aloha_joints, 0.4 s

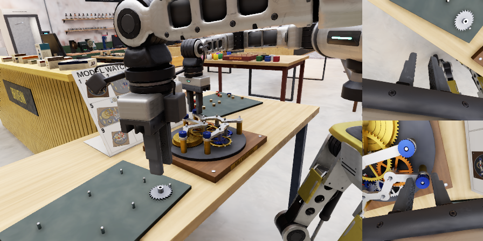R joints 88 45 -90 98 -92 89 -167, 464 -203 96, 0 0 -100, 64 -77 0, 30. L joints 109 37 -113 70 -72 86 5, 548 265 167, 0 0 -100, -40 -92 0, 22. Torso joints 425. Base. Camera 506 600 363, 1 -93 -36, -100 1 -7
[1.903, 0.648, -1.964, 1.215, -1.257, 1.494, 0.090, 0.20, 1.532, 0.792, -1.564, 1.709, -1.599, 1.555, -2.915, 0.27, 0.425, 0.000, 0.000, 0.000]

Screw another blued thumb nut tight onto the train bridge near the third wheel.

[1.903, 0.648, -1.964, 1.215, -1.257, 1.494, 0.090, 0.20, 1.532, 0.792, -1.563, 1.709, -1.599, 1.555, -2.914, 0.00, 0.425, 0.000, 0.000, 0.000]
